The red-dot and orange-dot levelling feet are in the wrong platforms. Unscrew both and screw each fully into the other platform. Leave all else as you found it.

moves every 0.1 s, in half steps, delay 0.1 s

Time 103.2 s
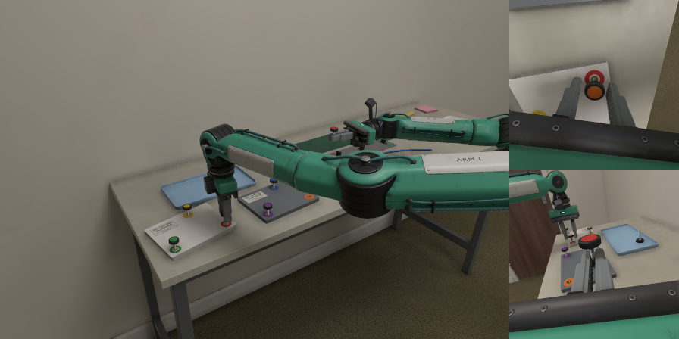C528 R554612516407500464464500593005e695609507 L474641454500600500513500401033e546583392

L504498498500612502500
L506494499500612500500
L504496496500610500500
L504498498500610500500
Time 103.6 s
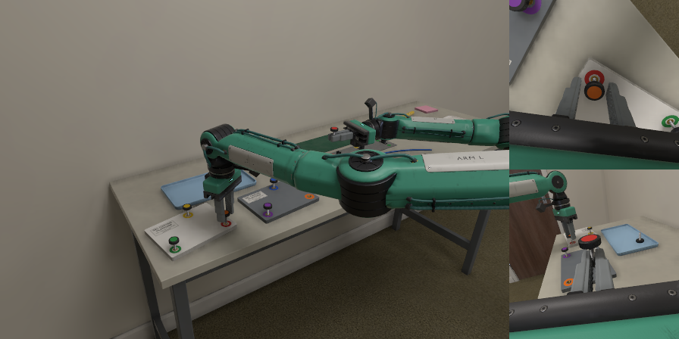C528 R554612516407500464464500593005e695609507 L475641454500600500444500417033e545582392

L504498498500612500500
L504496498502612500500e503496510
L504496498502612500500
L504496498500612502500
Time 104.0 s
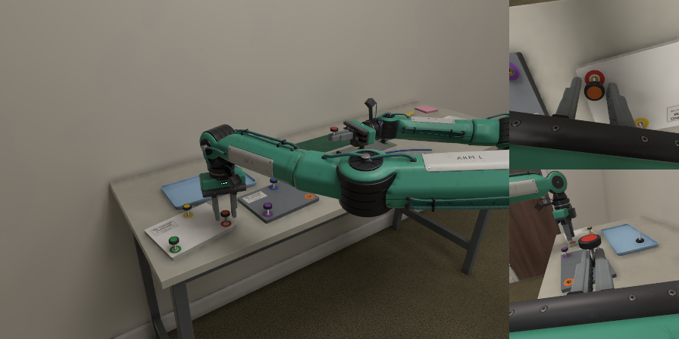C528 R554612516407500464464500593005e695609507 L474641453501600500400501497033e545582392

L504498498500612502500
L504496498500612500500
L504496498502610500500e503496510
L504496498502612502500
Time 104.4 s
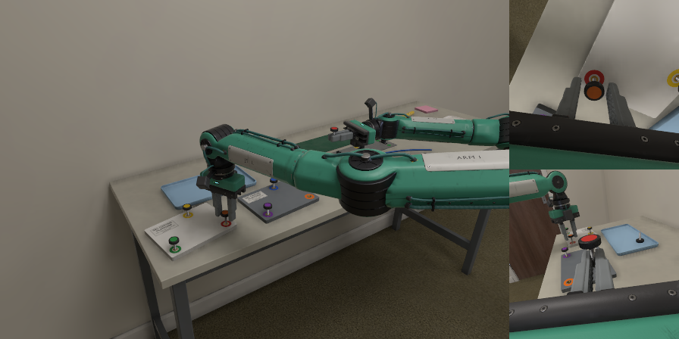C528 R554612516407500464464500593005e695609507 L474641454501600500424501564033e545582392

L504496498500612502500
L504496498500612500500
L504496500502612500500
L504498498502610502500e499494508
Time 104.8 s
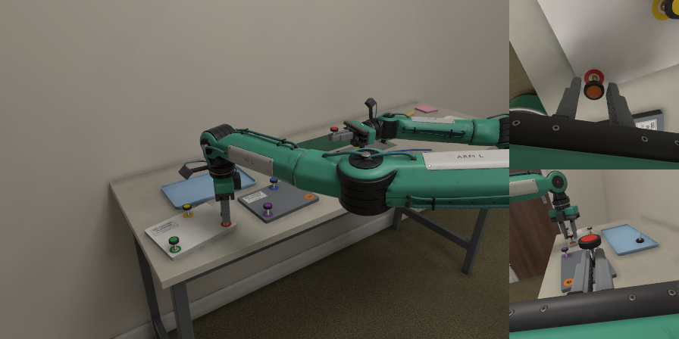C528 R554612516407500464464500593005e695609507 L474641454501600500497500600033e545581392

L504498498500602502495
L502494498500562500500
L504496498500510500495
L504496498500452500500
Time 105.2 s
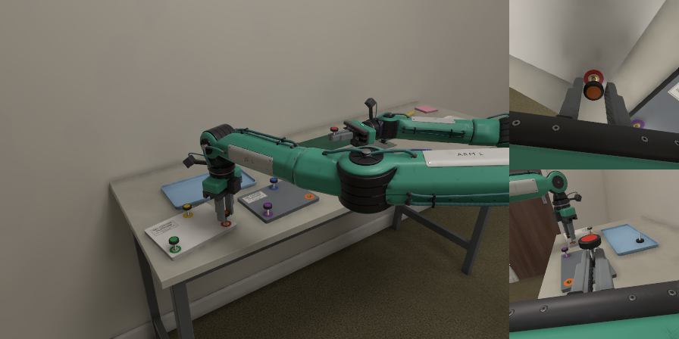C528 R554612516407500464464500593005e695609507 L474641454500600500552500586024e545580392

L504496498500410500495
L504496498500390500500
L504496498500388500495
L504496498500388500500e503500512
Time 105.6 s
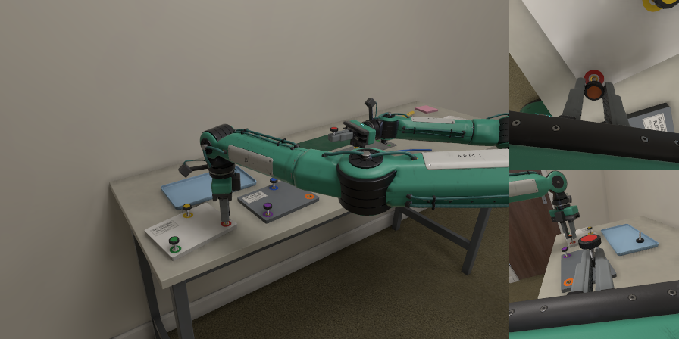C528 R554612516407500464464500593005e695609507 L474641454500600500488500599023e545581392

L504496498500388500500
L504496498500388500500
L504496498500388500500
L504496498500390500500
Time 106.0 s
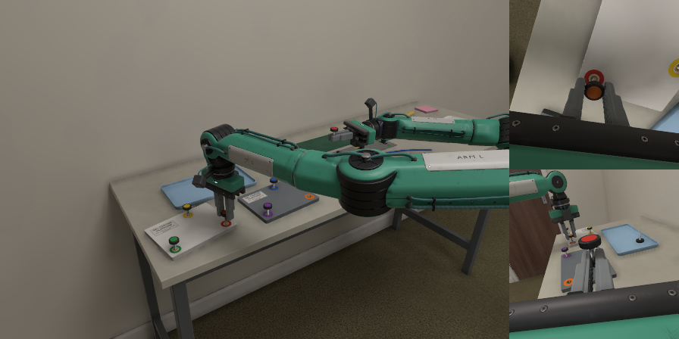C528 R554612516407500464464500593005e695609507 L474641454500600500418500558023e545582391

L504496498500390498500e504496515
L504496498500388498500
L504496498500388498500
L504496498498390498500
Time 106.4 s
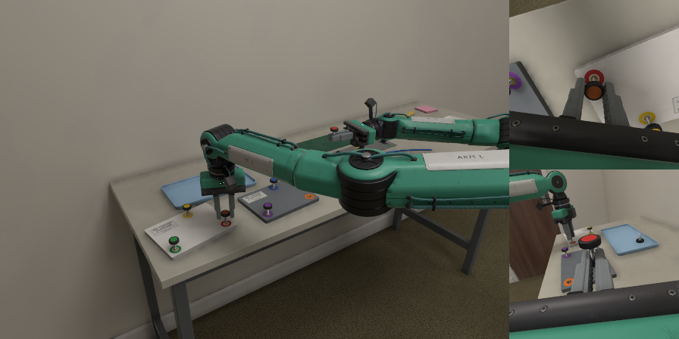C528 R554612516407500464464500593005e695609507 L474641454500600500402500479023e545581391

L506496499498388498500
L506496499500388500500
L506496499500388500500e503498510
L504496498500390500500
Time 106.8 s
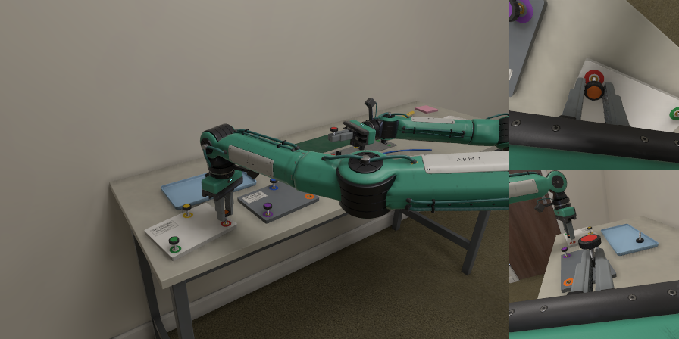C528 R554612516407500464464500593005e695609507 L474641454500600500450500413023e545583392

L504496498500388500500
L504496498500388500500
L504496498500388500500
L504496498500388500500
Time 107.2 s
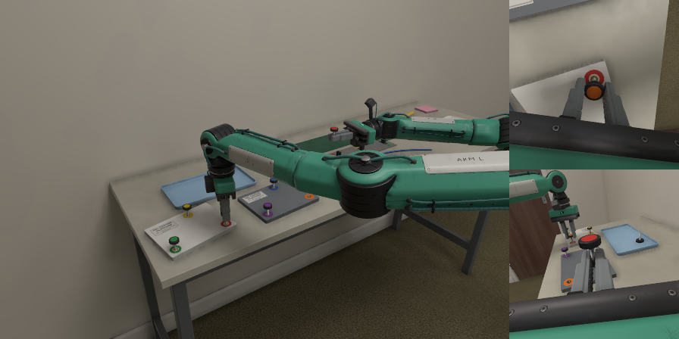C528 R554612516407500464464500593005e695609507 L474641454500600500531500405023e546583392

L504496498500388500500e503498512
L504496498500390498500
L504496498500388498500
L504496498500388500500
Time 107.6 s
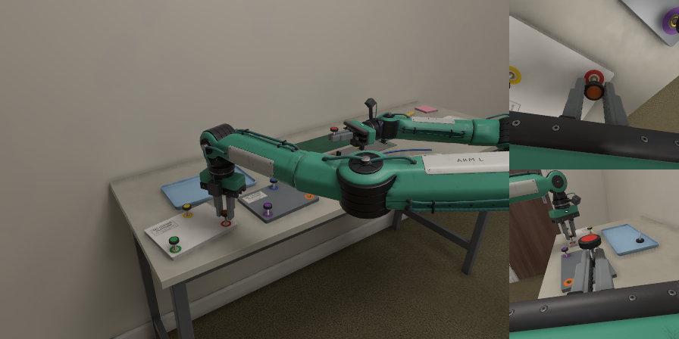C528 R554612516407500464464500593005e695609507 L474641454500600500591500459023e546583392

L506496497500390500500
L506496497500388500500e501498512
L504496498498396500500
L504496498500434500500
